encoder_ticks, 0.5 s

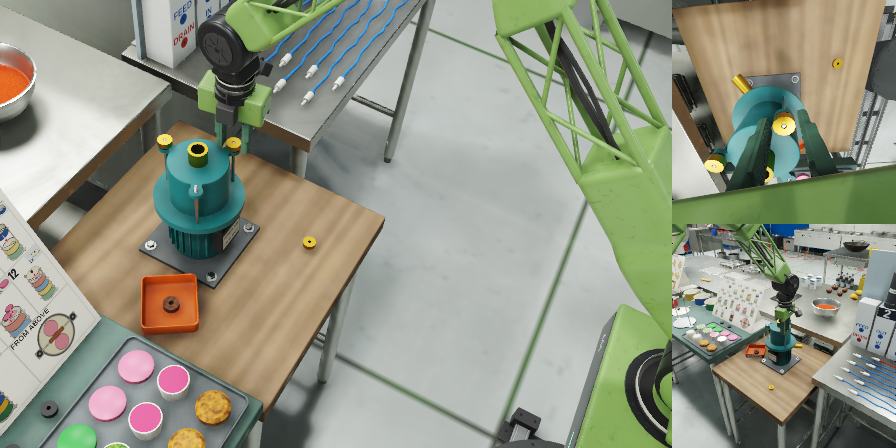R joints 4 42 98 0 40 -105, 886 -57 233, 0 0 -100, -98 -18 0, 34. Torso joints 681. Base. Camera 417 723 1190, 19 -59 -78, -88 -45 12
2094,2531,3163,2051,2501,856,34,681,0,0,2048

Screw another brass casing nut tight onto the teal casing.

2093,2531,3162,2048,2502,340,34,681,0,0,2048
